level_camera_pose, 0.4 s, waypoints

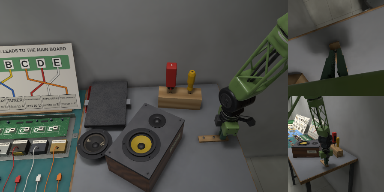R 299 832 554, 0 100 0, -1 0 -100, 8. Base. Camera 840, -2 72 69, 100 2 0
R575708388500600500499500400008 B500500500

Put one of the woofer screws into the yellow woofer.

R575706388500600500499500400000
